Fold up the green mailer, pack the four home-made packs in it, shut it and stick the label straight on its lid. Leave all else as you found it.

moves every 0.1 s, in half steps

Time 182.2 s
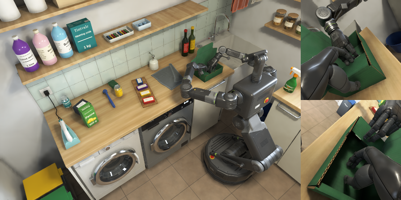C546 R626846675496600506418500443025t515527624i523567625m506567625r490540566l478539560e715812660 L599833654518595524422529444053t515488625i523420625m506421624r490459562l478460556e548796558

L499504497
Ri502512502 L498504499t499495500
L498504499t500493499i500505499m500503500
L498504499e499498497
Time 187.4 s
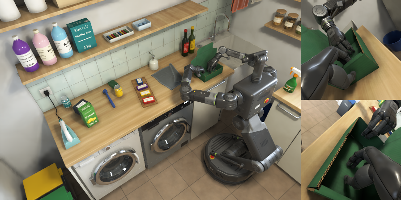C546 R625846675496600507417501444025t515527624i523568625m506567625r490540566l478539560e714812660 L594838651517596523420527447006t516461620i522441624m505440623r490457556l478459551e547799555

L508534506477498527500e515456535
L508532506481498524500
hold
Ri502508501 L505532504
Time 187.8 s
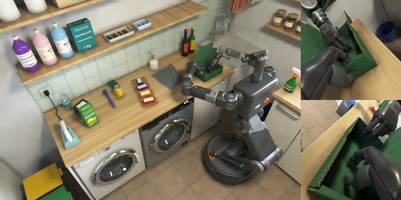C546 R626846675496600506417500444027t515527624i524571626m506567625r490540566l478539560e714812660 L594838651504599515418512444003t516461620i522443623m505442622r490457556l478459551e549791560

hold
Ri502506501
hold
Ri502505501
Lt503482493i499508497m500507497
Ri502504501 L503532503495500502500t502486495i500505498m501505498
Ri502503501 L503532503494500504500t502489497i500504499m501503499
Ri502502501 L505532504493500506500t501491497i500503499m500502499
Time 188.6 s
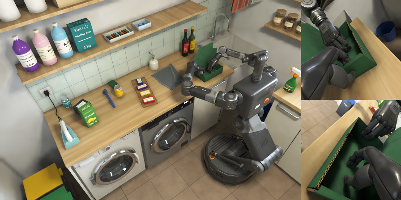C546 R625846675496600506417500444026t515527624i524570626m506567625r490540566l478539560e714812660 L594839651503599514418510444004t516461620i523442623m506442622r490457556l478459551e549791561

Lt501492498i500502500m500502500
Ri501501501 Lt501492498m500501500
Ri501501501 Lt501493498
Ri501500501 Lt501493498i500501499m500501500
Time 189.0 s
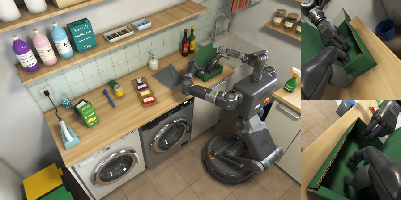C546 R625846675496600506417500444026t515527624i524569626m506567625r490540566l478539560e714812660 L594839652501599513418508444005t516462621i523442624m506442622r490457555l478459551e550790561

hold
hold
Ri501500500 L504526502495500502500t501491498i499504500m500503500
Ri500499500 L504528502492500503500t500493499i500502500m500502500
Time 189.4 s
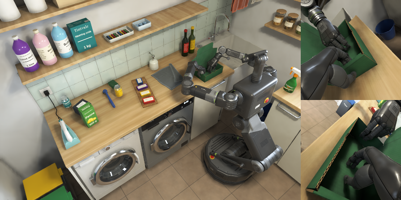C546 R625846675495600506417500444026t515527624i524569626m506567625r490540566l478539560e714812660 L594839652500599513418508443005t516463621i523442623m506442623r490457555l478459551e550790561

L504528502492500503500t500495499i500501500m500501500
L504528502492500503500t500496499
Ri500498500 L502528501492500503500t500496499m500499500
L502528501492500503500t500497500i500499501
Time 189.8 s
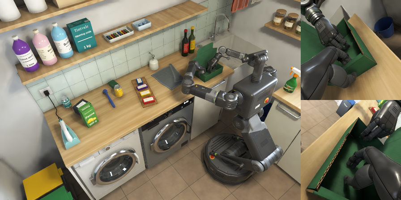C546 R625846675495600506417500444026t515527624i524569626m506567625r490540566l478539560e714812660 L594839652497599511418504443007t516464622i523443623m506442623r490457554l478459551e551789562

L502526501492500503500
Ri501497499 L500526500492500503500t500495499i500501500m500501500
L501524498m500501501l500499500
hold
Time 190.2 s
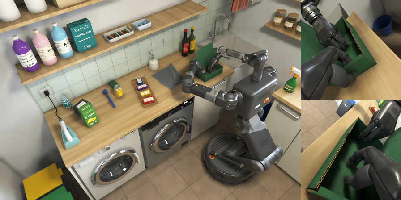C546 R625846675495600506417500444026t515527624i524569626m506567625r490540566l478539560e714812660 L595840652494599510418501443008t515465623i523443624m506442623r490457554l478458551e551788563

Ri500496500
Lm500501500
Ri500495500
L501524498494500499500t500497500r500500501
L501524498493500501500t500501500i500499500m500499500
Ri500495499 L503526499494500498500
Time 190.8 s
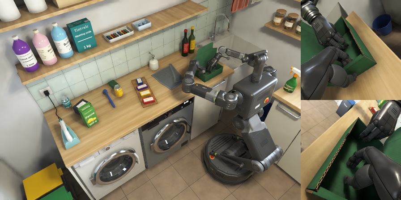C546 R625846675495600506417499444025t515527624i524568626m506567625r490540566l478539560e714812660 L595840652493599509418500443009t515467624i523442624m506442624r490457553l478458551e552787564

L504526502500502491500t500501499i500498500m500497500r500500501
L504526502505502485500t500501499i500497500m500497500
Ri499494499 L504524502508502482500t500500499i500497500m500497500
L504522502510502478500t500506500i500490501m500490501r500501506l501502502
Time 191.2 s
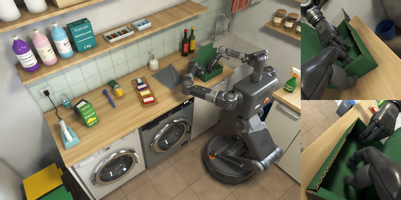C546 R625846675495600506417500444025t515527624i524568625m506567625r490540566l478539560e714812660 L596840653502599515417511445019t515473623i523439624m506439624r490457553l478458551e551791562

Ri499494499 L506522502510502476500t500513500i501485501m500484501r500502507l500501502
Ri500494499 L506522502510502476500t500520500i501481501m500481501r499502513l500501504
L506520502510502476500t500518500l500501503
L506522502508502482500t500506500i500493500r499501516l501502505e498538488
